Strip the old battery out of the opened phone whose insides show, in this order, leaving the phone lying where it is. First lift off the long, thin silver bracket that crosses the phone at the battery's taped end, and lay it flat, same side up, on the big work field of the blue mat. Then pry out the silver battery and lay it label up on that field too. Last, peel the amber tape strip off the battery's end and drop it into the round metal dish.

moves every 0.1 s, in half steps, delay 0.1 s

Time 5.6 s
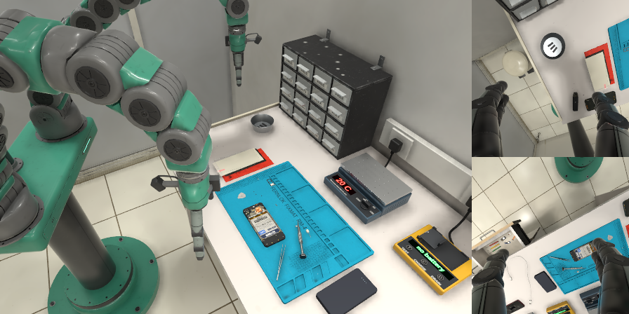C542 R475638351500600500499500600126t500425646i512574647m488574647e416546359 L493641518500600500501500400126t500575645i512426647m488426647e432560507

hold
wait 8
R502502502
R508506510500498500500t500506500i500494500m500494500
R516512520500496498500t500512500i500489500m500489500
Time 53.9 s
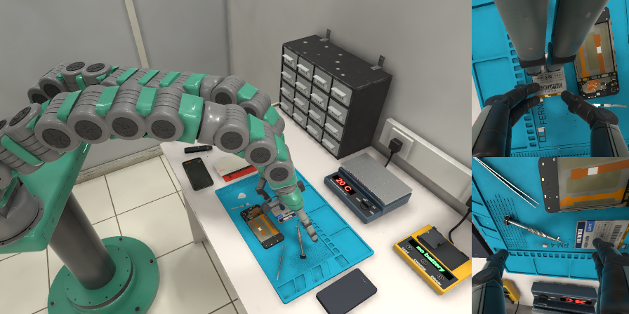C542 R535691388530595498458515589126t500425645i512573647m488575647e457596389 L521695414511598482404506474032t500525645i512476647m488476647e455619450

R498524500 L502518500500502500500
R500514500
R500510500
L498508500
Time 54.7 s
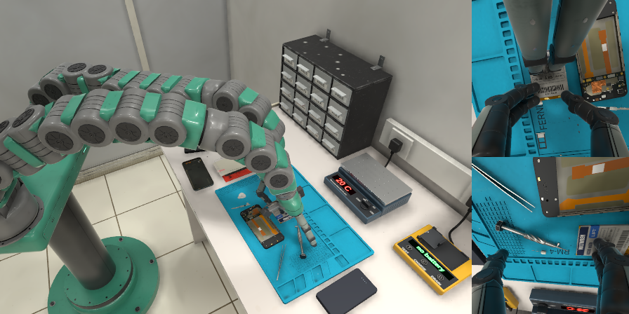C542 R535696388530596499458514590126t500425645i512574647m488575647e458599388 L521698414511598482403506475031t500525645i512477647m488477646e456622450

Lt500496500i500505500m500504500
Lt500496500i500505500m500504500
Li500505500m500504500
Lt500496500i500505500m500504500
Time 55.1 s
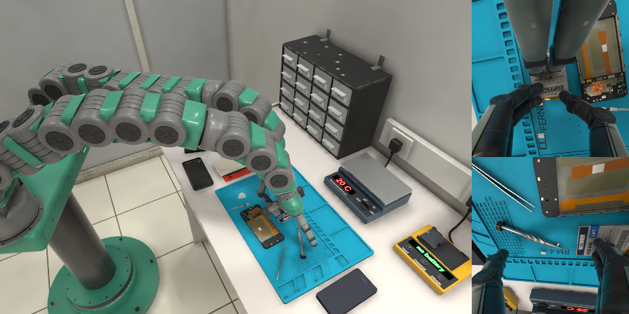C542 R535696388530596499458514590126t500425645i512574647m488575647e458599388 L522698414511598482403506475023t500521645i512482647m488480646e456622449

Lt500496500i500505500m500504500
Li500505500m500499500
Lt500496500i500505500
Lt500496500i500505500
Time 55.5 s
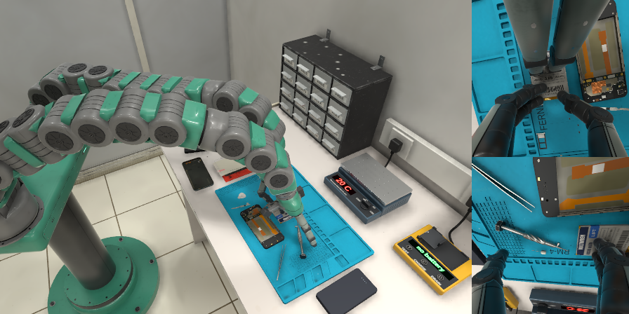C542 R535696388530596499458514590126t500425645i512574647m488575647e458599388 L522698414511598482403506475016t500518645i512488647m488482646e456622449

Lt500496500i500505500
Lt500496500i500505500
Lt500496500i500504500
Lt500496500
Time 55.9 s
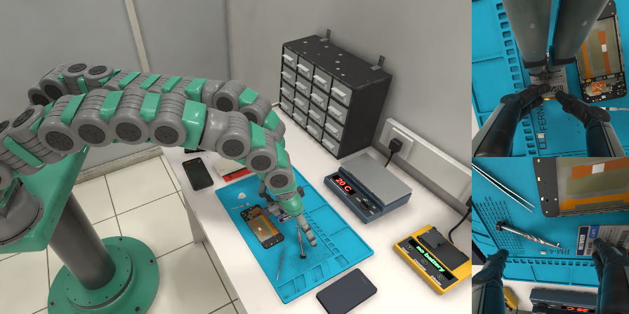C542 R535696388530596499458514590126t500425645i512574647m488575647e458599388 L522698413511598482403506475011t500515645i512493647m488481646e456622449

Lt500495500
hold
Lt500495500m500499500
Lt500495500
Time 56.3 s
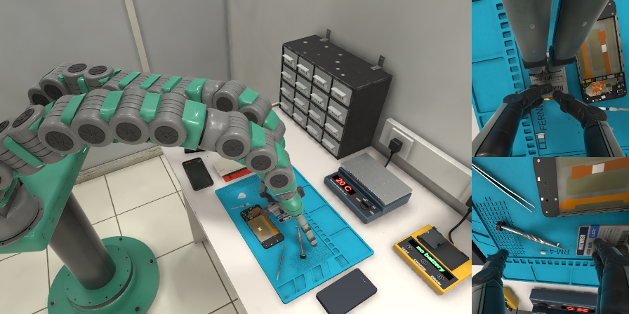C542 R535696388530596499459514590126t500425645i512574647m488575647e458599388 L522698413511598482403506475006t500511645i512496647m488481646e456622449

Lt500495500
Lt500499499i500501499
Lt500496498i500504498m500504499
Lt500493496i500507497m500507498
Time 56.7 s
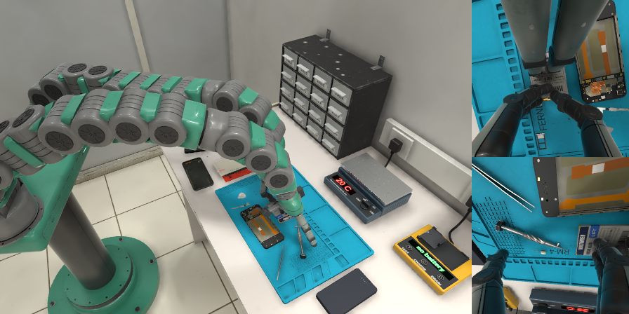C542 R535696388530596499459514590126t500425645i512574647m488575647e458599388 L522698413511598482403506475003t500508645i512496647m488480646e456622449

Lt500490496i500508497m500508498
Lt500494498i500506498m500505499
L498506498t500499499i500503499m500502500
Lt500498499m500500501
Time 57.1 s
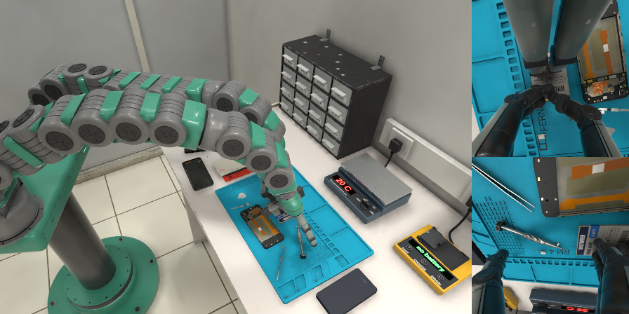C542 R535696388530596499458514590126t500425645i512574647m488575647e458599388 L522699414511598482403506475000t500504644i512498646m488486644e456622449

Lt500497499i500504498m500501501
Lt500495498i500505497m500501500
Lm500502500
Lt500497498i500504498m500500501
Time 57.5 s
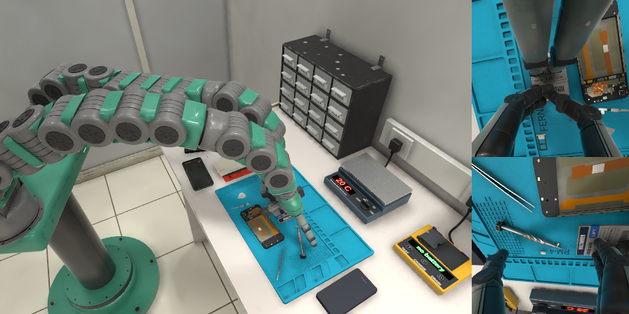C542 R535696388530596499458514590126t500425645i512574647m488575647e458599388 L522699413511598482403506475000t500504644i512498646m488487645e456623449

Lt500501501i500501500m500497502
hold
L498504498i500501500
L498500498t500508502i500493501m500492502
L498494500t500522502i500479502m500483502
L500490500t500526501i500474500m500479501
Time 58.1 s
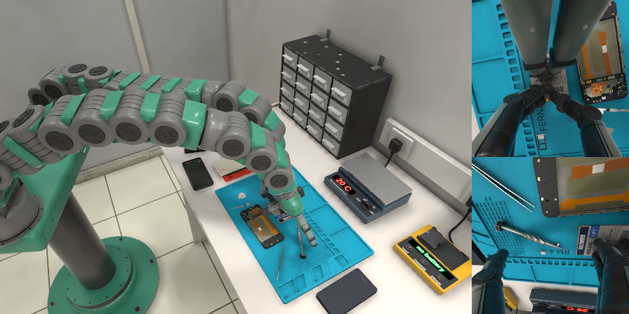C542 R535696388530596499458514590126t500425645i512574646m488575647e458599388 L522698413511598482403506475009t500512646i512491647m488481647e456622449

L500492500t500525500i500477500m500483500
L500496500500498500500t500515499i500482499
L500498502
L500500502500498502500
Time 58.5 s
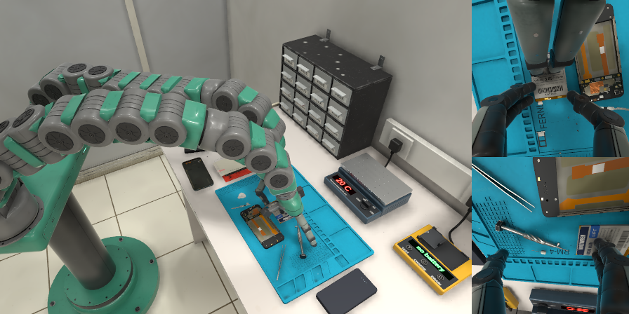C542 R535696388530596499458514590126t500425645i512574646m488575647e458599388 L522697413511598482404506474053t500536646i512466647m488465647e456621449

L500500502500498502500
L500500502498496500500
L498498502
L497498503500498502500
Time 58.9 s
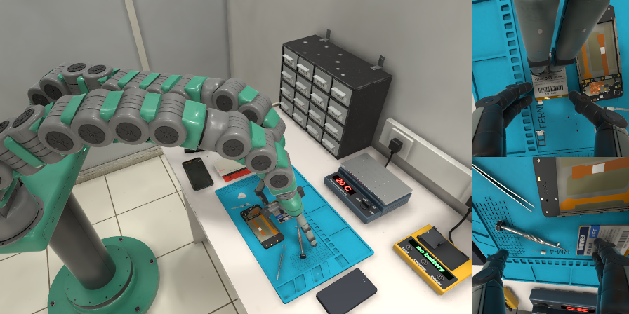C542 R535696388530596499458514590126t500425645i512574646m488575647e458599388 L521697414511598482404505472056t500537646i512464647m488464647e456620450

L499496504500498502500
Ri500498500 L499500504500496500500
hold
Ri500498501 L500498502500498500500
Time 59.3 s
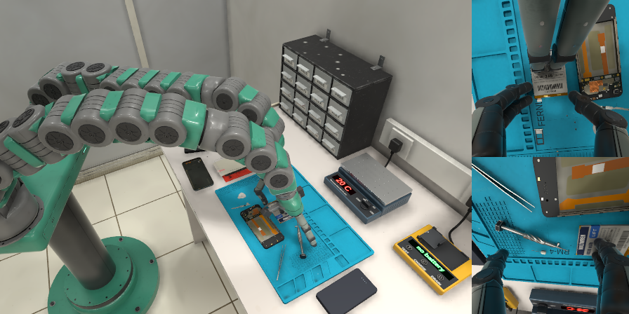C542 R535696388530596499458514590126t500425645i512574646m488575647e458599388 L521697414511598482405505470056t500537646i512464647m488464647e455618450

L499500504500498502500
L499500504500496502500
hold
L498506500
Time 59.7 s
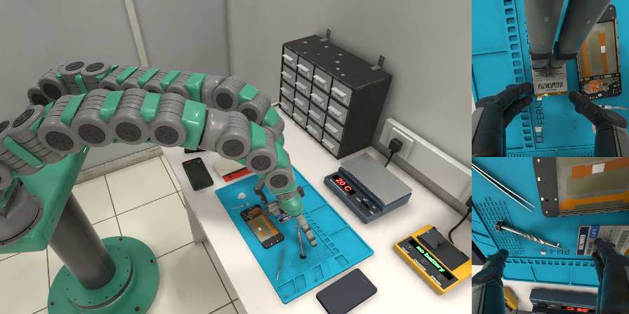C542 R535696388530596499458514590126t500425645i512574646m488575647e458599388 L521697415510598482405504468056t500537646i512464647m488464647e456618450

L498512500
L500514500
L502512500
L500510500
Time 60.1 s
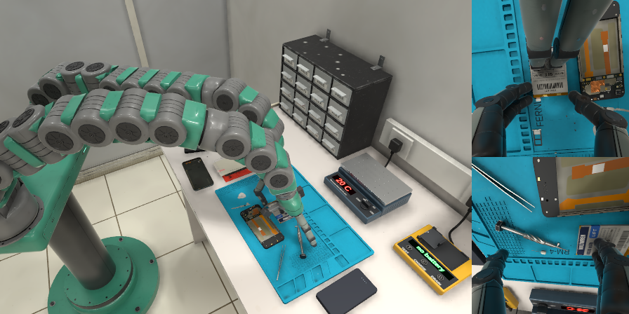C542 R535696388530596499458514590126t500425645i512574646m488575647e458599388 L521699415510598482405504468056t500537646i512464647m488464647e456619450

Ri500497501 L500506500
hold
hold
hold
Lt500495500i500505500m500505500
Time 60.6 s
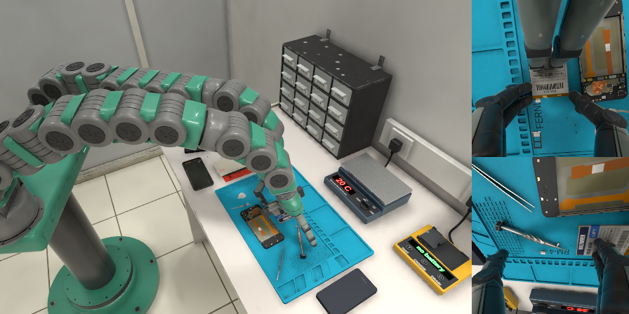C542 R535696388530596499458514590126t500425645i512574646m488575647e458599388 L521700415510598482405504468056t500537645i512464647m488465646e456620450

hold
Li500505500
Lt500498500i500504500m500499500
Lt500496499i500503499m500503499
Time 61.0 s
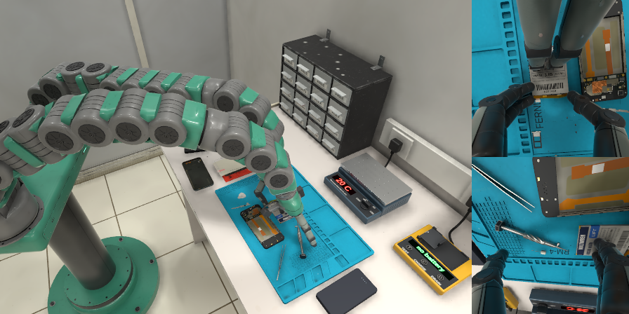C542 R535696388530596499458514590126t500425645i512574646m488575647e458599388 L521699415510598482405504468050t500535646i512468647m488467647e456620450

Lt500494499i500504499m500504499
Ri500497502 Lm500506499
Lt500494499m500504500
L500500500i500504499
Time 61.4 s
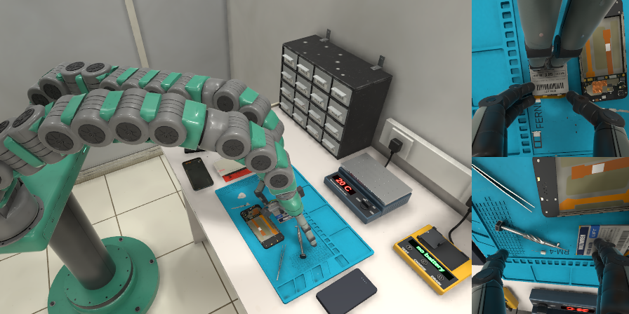C542 R535696388530596499458514590126t500425645i512574647m488575647e458599388 L521699415510598482405504468046t500533645i512469647m488469646e456620450

Lt500495499i500504499m500504500
Lt500494499i500504499m500506499
Ri500497501 Lt500494499i500505499m500506499
Lt500494499m500507499
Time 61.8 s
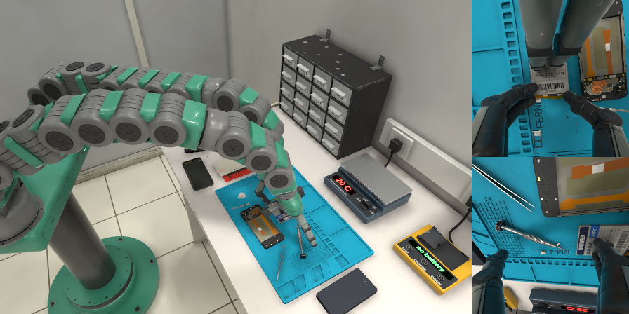C542 R535696388529596499458514590126t500425645i512574647m488575647e458599388 L521699415510598482405504468039t500528644i512474645m488470646e456620450

Lt500495499i500502500m500506499
Lt500498500i500499501m500505500
L500500498t500497500i500499501
Ri500497500 L500498498
L501498496m500505499
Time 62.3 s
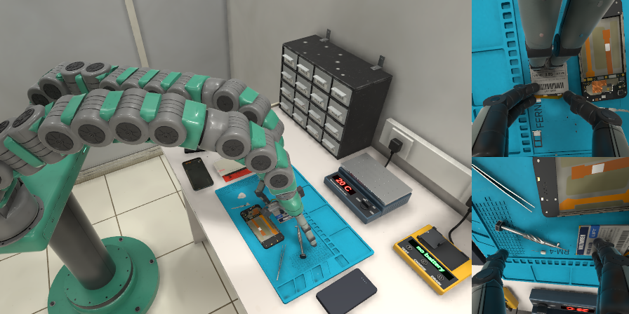C542 R535696388529596499458514590126t500425645i512574647m488575647e458599388 L521699415510598482405504468038t500528645i512475646m488470647e456620450

Li500501500
hold
L503500497
L503500495
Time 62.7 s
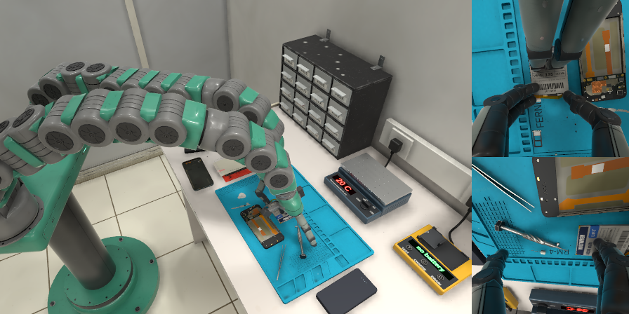C542 R535696388530596499458514590126t500425645i512574646m488575647e458599388 L521699415510598482405504468038t500528645i512476646m488471647e456620450

hold
Ri500498502 Lt500496499
hold
hold
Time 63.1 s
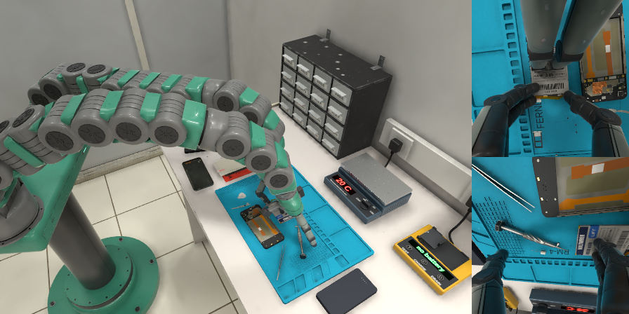C542 R535696388530596499458514590126t500425645i512574646m488575647e458599388 L521699415510598482405504468038t500528645i512476646m488471647e456621450

L500500498498504502500
L500500500497506503500
L500500502497506503500
L500500502497506503500t500497499i500499500e506528499
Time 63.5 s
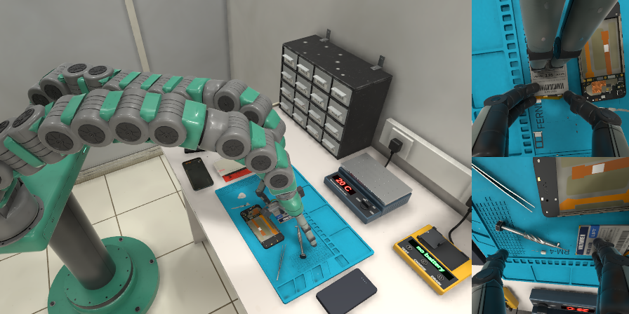C542 R535696388530596499458514590126t500425645i512574647m488575647e458599388 L521699415508598481404502470038t500528645i512476646m488470647e457624451

hold
Lm500504499
R498508502 Lt500499500
Ri500498500 Li500501500m500505499
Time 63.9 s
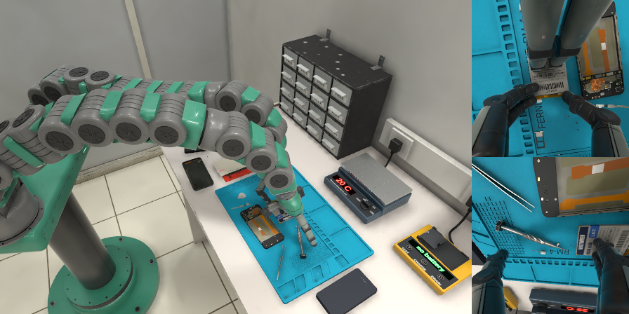C542 R535696388529596499458514590126t500425645i512574647m488575647e458599388 L521699415507598480404501473035t500526644i512475646m488471646e457627451

hold
hold
Li500499500m500503500
Lt500501500
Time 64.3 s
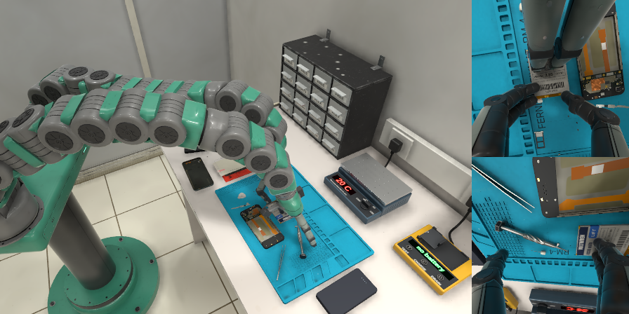C542 R535696388529596499458514590126t500425645i512574646m488575647e458599388 L521699415507598480404501472034t500525644i512476646m488472646e457626451

Li500499500
Lt500499500i500501500m500504499
Lt500499500i500501500
Ri500498501
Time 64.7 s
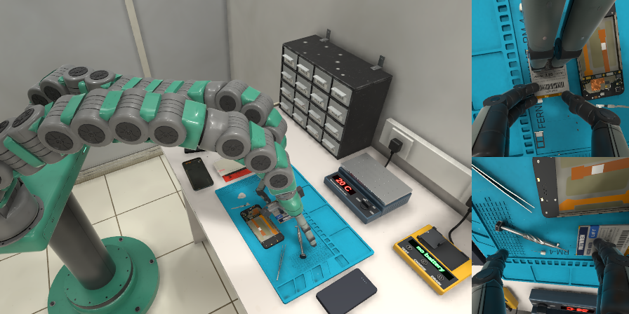C542 R535696388529596499458514590126t500425645i512574646m488575647e458599388 L521699415507598480404501472033t500525644i512476646m488472646e457626451

hold
hold
Lm500503499
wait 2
L502498498503502497500t500499499i500501499m500504499
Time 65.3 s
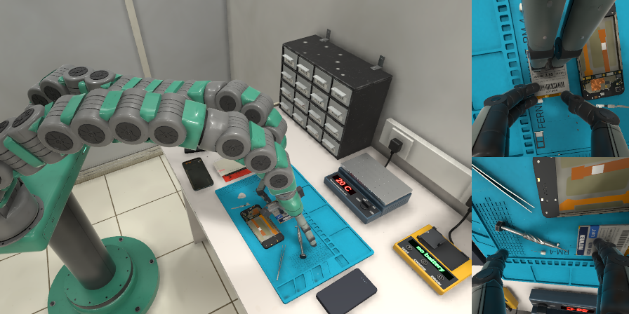C542 R535696388529596499458514590126t500425645i512574646m488575647e458599388 L521699415507598480404501472033t500524644i512476646m488472646e457626451

L502494500504502491500t500496499i500503499m500506499
L500494500504502493500t500496499i500503499m500506499
Ri500498502 L498496502503502497500t500496500i500504500m500506500
L498498500t500496500i500505500m500505500
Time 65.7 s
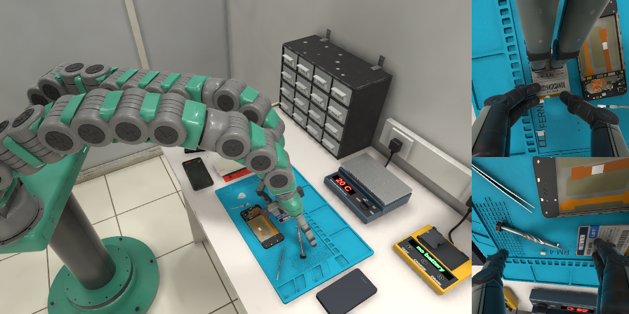C542 R535696388529596499458514590126t500425645i512574646m488575647e458599388 L521698415510598481404505474027t500522643i512478645m488477645e456619450

L496498499500502498500t500503502i500498501m500499501
Lt500502501i500498501m500499500
R500508502 L498500502500502500500t500503502m500498501
Li500499501
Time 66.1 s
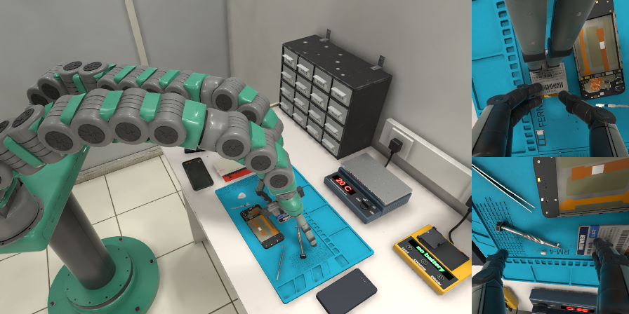C542 R535696388529596499458514590126t500425645i512574647m488575647e458599388 L521698415511598482403506475025t500522645i512479646m488479646e455617449

Ri500498500 Li500500501
hold
R500500500500500500500 L500500500
hold
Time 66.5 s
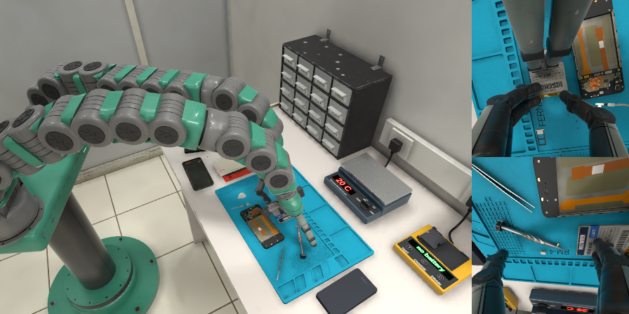C542 R535696388529596499458514590126t500425645i512574647m488575647e458599388 L520698415511598482403506476027t500523646i512478647m488478646e455617450

Ri500499500
Ri500501499
hold
hold
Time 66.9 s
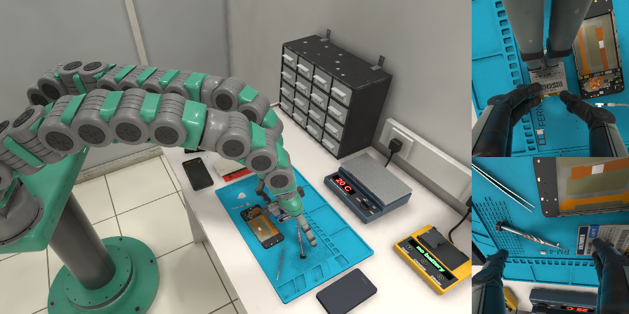C542 R535696388529596499458514590126t500425645i512573647m488575647e458599388 L520698415511598482403506476027t500523646i512478647m488478646e455617450

R500502500i500501500 L500504498500502500500
R500504500 L498506498
R500504500 L498510498500502500500
R500506500 L498508500
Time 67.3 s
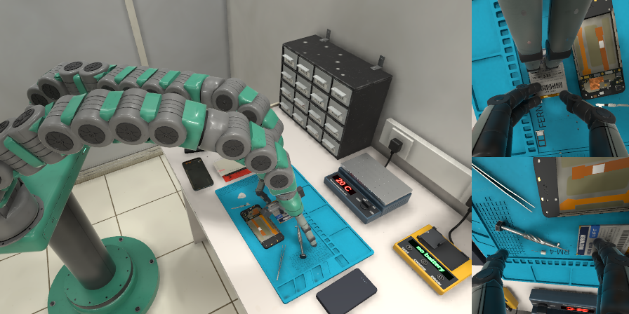C542 R535696388529596499458514590126t500425645i512574646m488575647e458599388 L520698414511598482403506476027t500522646i512478647m488478646e455618449

L500508500
hold
Lt500501500
hold
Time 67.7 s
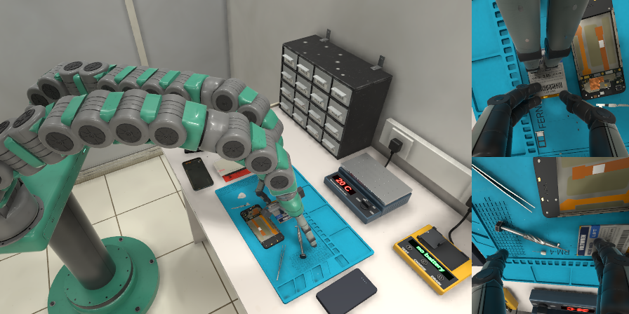C542 R535696388529596500458513590126t500425645i512574646m488575647e459600388 L520698414511598482403506477027t500522645i512478647m488478646e455618449

Lt500497500i500503500m500502501
L498508500500504498500t500496501i500505500m500504501
L498508500500510498500t500496500i500505500
L498508500502512498500t500495500i500505500m500505500
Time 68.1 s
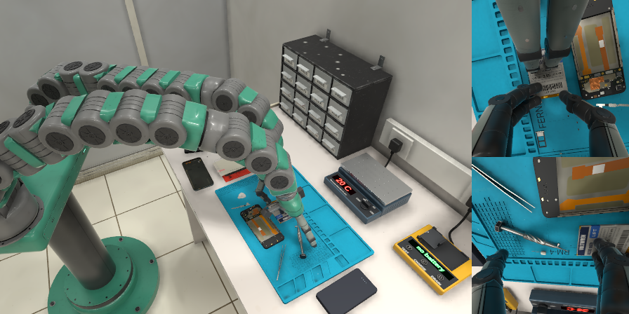C542 R535696388529596500458513590126t500425645i512574647m488575647e459600388 L520698415511598482403507479023t500521646i512481647m488480647e455617450

L498508500502512498500t500498499i500501499m500501499
L498508498500510498500t500494498i500503499m500503499
L498508500500506498500t500494498m500503499
hold
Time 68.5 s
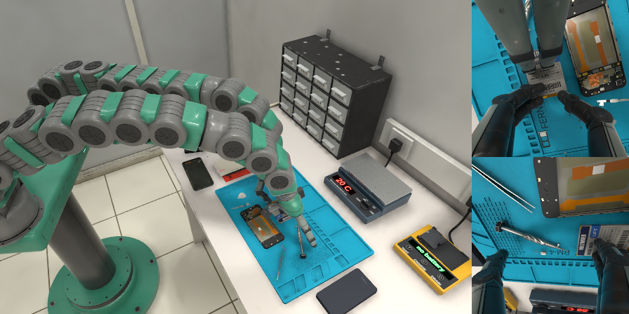C542 R535696388529596500458513590126t500425645i512574646m488575647e459600387 L520699414511598482401508485019t500519645i512484646m488482646e455617450

hold
L502506500
hold
hold
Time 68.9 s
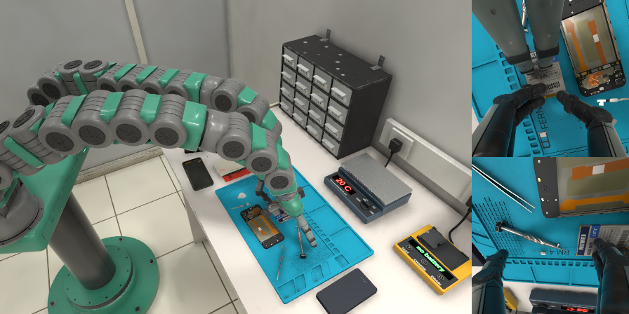C542 R535696388529596500458513590126t500425645i512574647m488575647e459600388 L520699414511598482401509486015t500518645i512486646m488485646e455617450

Ri500499500 L504506499497506503500
L506506501497512505500
L505506503497514503500t500496499i500502499m500502500
Ri500499501 L502504500500516498500t500496499i500503499
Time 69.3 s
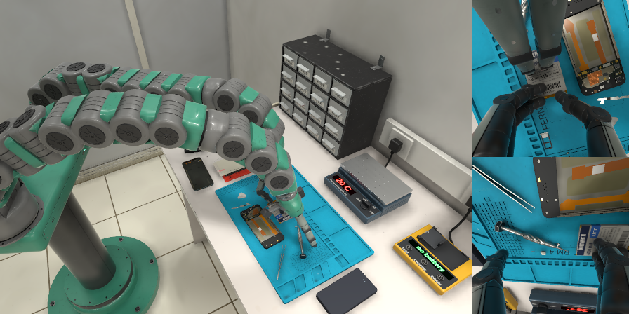C542 R535696388529596500458513590126t500425645i512574646m488575647e459600388 L520699415508598481401506490012t500515644i512486646m488486645e456622451

L502504500501514496500t500496499i500504499m500502500
L500504500500512498500t500495499i500504499m500502500
Lt500495499i500504499m500503499
Lt500496499m500503499
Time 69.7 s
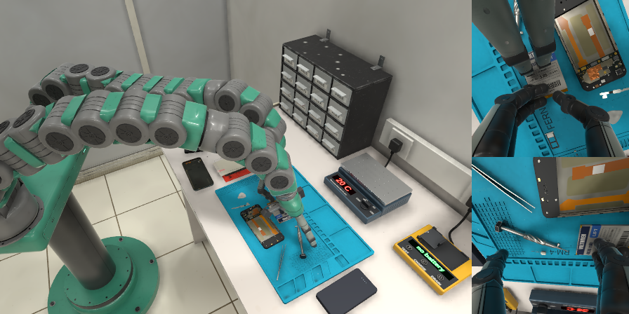C542 R535696388529596500458513590126t500425645i512574647m488575647e459600387 L521699415507598480400507500004t500510643i512490645m488488645e457625452

Lt500496499i500504499m500504499
Lt500496499i500504499m500504499
Lt500496499i500504499m500504500
Lt500495498i500504499m500504499
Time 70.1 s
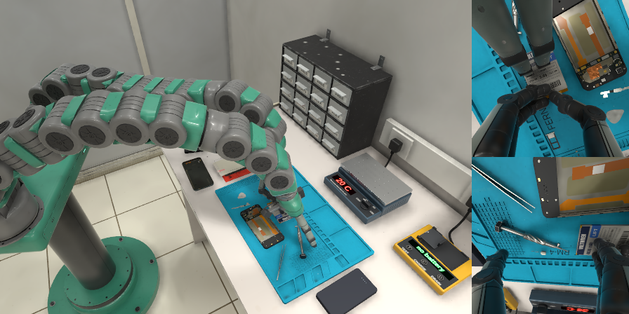C542 R535696388529596500458513590126t500425645i512574647m488575647e459600387 L521699415507598480400507500000t500505642i512494644m488492643e457625452

Li500504499m500504499
L500496498t500502500i500499500m500498500
L500488500t500512503i500489502m500489502
L500482500500492500500t500519504i500483503m500484503
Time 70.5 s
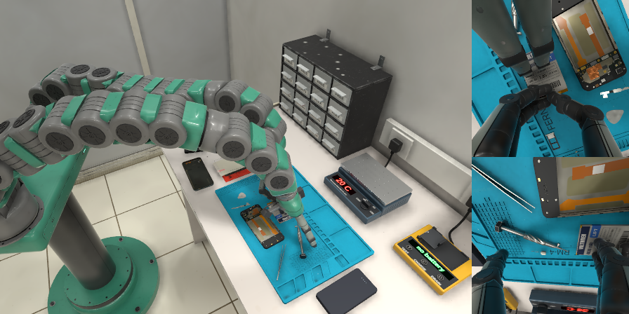C542 R535696388529596500458513590126t500425645i512574647m488575647e459600387 L521699415507598480400507500000t500504641i512495644m488494643e457626452

L500476500500484500500t500517504i500484503m500485503
Ri500498500 L498474498500478502500t500511502
L500472498500474502500
L500472498500474502500i500498500
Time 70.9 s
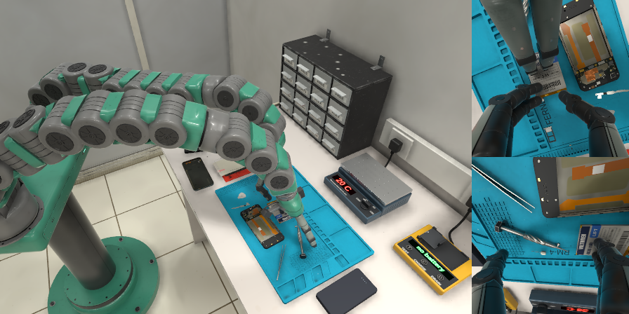C542 R535696388529596500458513590126t500425645i512574646m488575647e459600388 L521694415509598480401506489028t500523646i512478647m488478646e456618451

L500474498500478500500
Ri500498501 L500484498500486500500
hold
hold
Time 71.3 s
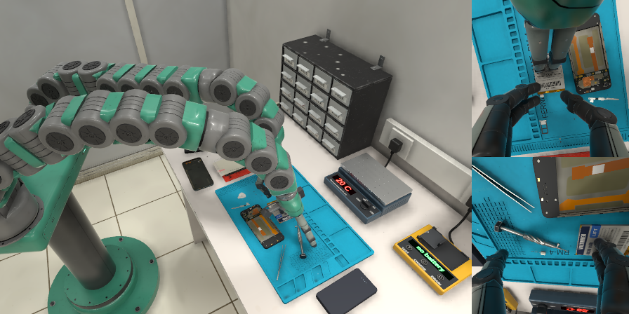C542 R535696388529596500458513590126t500425645i512574646m488575647e459600388 L521690414511598481403506475030t500524646i512477647m488477647e455614450

hold
Lt500503501i500497501m500497501
Lt500515504i500485504m500485504
Lt500532505i500467504m500467504
Lt500543500i500461500m500461500
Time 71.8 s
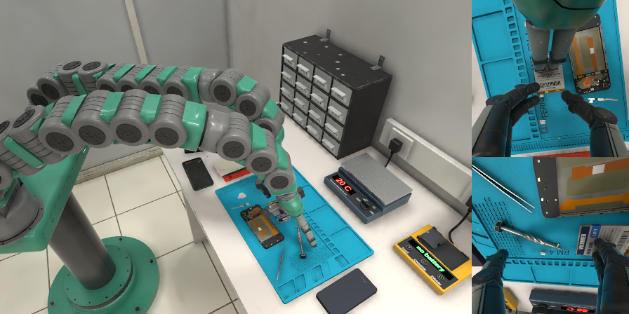C542 R535696388529596500458513590126t500425645i512574646m488575647e459600388 L521690414511598482403506476037t500528647i512473648m488473648e455614450

Ri500497502 Lt500538496i500463496m500463496
Lt500523495i500476495m500476495
Lm500487497
hold
